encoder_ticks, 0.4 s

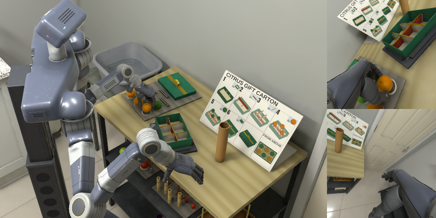R joints 83 67 -50 108 68 -97 8, 422 -408 1241, 0 0 -100, 100 0 0, 96, tips 15 -12 123, 21 106 124, 4 106 125, -13 107 122, -28 104 102. L joints -39 -6 71 107 27 -77 -38, 387 334 954, -4 1 -100, -99 14 4, 26, tips 15 -18 124, 15 -74 125, 7 -44 64, -9 -41 57, -21 -40 52. Torso joints 749. Base. Camera 215 -1300 2335, 12 75 -65, 99 -15 0
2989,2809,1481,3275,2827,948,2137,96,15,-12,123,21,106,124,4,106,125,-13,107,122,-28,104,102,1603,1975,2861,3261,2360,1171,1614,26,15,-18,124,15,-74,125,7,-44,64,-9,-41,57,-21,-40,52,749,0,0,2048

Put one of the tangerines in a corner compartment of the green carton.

2988,2809,1481,3274,2826,948,2136,96,15,-12,123,21,106,124,4,106,125,-13,107,122,-28,104,102,1656,2149,2911,3324,2256,999,1496,11,16,-34,121,17,-59,122,7,-44,63,-10,-42,56,-21,-41,51,749,0,0,2048
